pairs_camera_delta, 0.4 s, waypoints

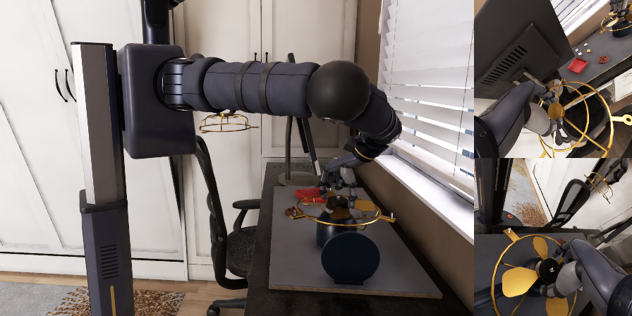R 262 107 877, 2 97 23, -61 -17 77, 45, tips 15 5 125, 15 88 126, 6 44 74, -10 40 66, -21 39 59. L -52 -184 1351, 1 97 23, -100 0 8, 33, tips 15 -24 124, 23 -71 126, 7 -72 125, -10 -43 56, -22 -42 51. Base. Camera 454, -2 -97 -23

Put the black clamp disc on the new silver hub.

R: position x=+0 y=-28 z=-7 rotation rx=+0.1 ry=+0.0 rz=-0.1 grip=+1 thumb thumb_x=+0 thumb_y=-1 thumb_z=+0 index index_x=+0 index_y=+0 index_z=+0 middle middle_x=+0 middle_y=+0 middle_z=+0 ring ring_x=+0 ring_y=+0 ring_z=+0 little little_x=+0 little_y=+0 little_z=+0 | L: position x=+0 y=+0 z=+0 grip=-15 thumb thumb_x=+2 thumb_y=-19 thumb_z=-5 index index_x=+1 index_y=+10 index_z=-2 middle middle_x=-2 middle_y=+10 middle_z=-4 ring ring_x=+0 ring_y=+0 ring_z=+0 little little_x=+0 little_y=+0 little_z=+0 | base forward=+0 left=+0 turn_left=+0.0
